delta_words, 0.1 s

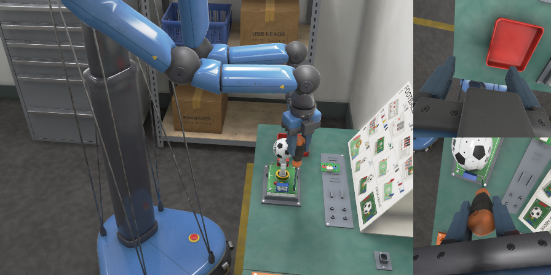R 235 840 1063, 0 100 0, 93 0 36, 33. L 268 931 1393, 0 100 0, -14 0 -99, 82. Base. Camera 1045, -2 60 80, 100 3 0

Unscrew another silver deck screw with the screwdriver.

R down 5 near 1 ccw 30 close 33 L right 1 tipaway 0 B500500500
